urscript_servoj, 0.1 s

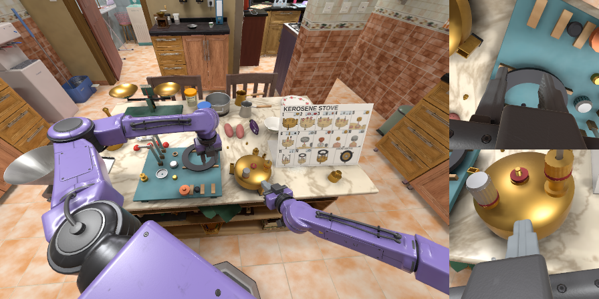R joints 84 28 62 110 -11 38 -98, 489 70 94, 55 66 -52, 77 -64 1, 0. L joints 91 74 83 119 -61 -102 -57, 435 303 165, 1 0 -100, -73 68 -1, 40. Torso joints 769. Base. Head 31 49. Camera 114 40 703, 56 34 -75, 51 -86 0
servoj([1.4590, 0.4865, 1.0752, 1.9155, -0.1950, 0.6674, -1.7061]) # right
rq_move(255) # right
servoj([1.5965, 1.2934, 1.4462, 2.0732, -1.0657, -1.7777, -0.9893]) # left
rq_move(147) # left
set_torso([0.769])
set_base([0.000, 0.000, 0.0000])
set_head([0.5408, 0.8546])

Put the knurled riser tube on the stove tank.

servoj([1.4570, 0.4698, 1.0637, 1.8942, -0.1719, 0.6610, -1.7079]) # right
servoj([1.6138, 1.5407, 1.4043, 2.1572, -1.0896, -1.7658, -0.7465]) # left
set_base([0.000, 0.000, 0.0001])
set_head([0.5388, 0.8548])
